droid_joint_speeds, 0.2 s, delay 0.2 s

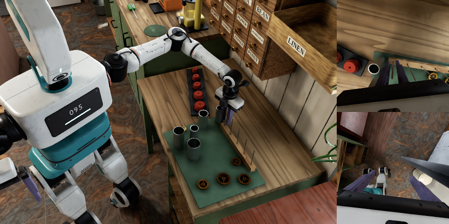R joints -2 123 34 117 -45 99 -125, 300 -310 396, -1 0 -100, -22 -97 0, 128. L joints 73 88 -89 85 -90 75 -100, 366 588 72, 0 1 -100, 99 -12 0, 22. Torso joints 313. Base. Camera 852 -265 1128, -49 48 -72, 71 70 -2

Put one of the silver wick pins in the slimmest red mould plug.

[0.00, 0.00, 0.00, 0.00, 0.00, 0.00, 0.00, 0.00, 0.00, 0.00, 0.00, 0.00, 0.00, 0.01, 0.00, 1.00, 0.000, 0.000, 0.000, 0.00]
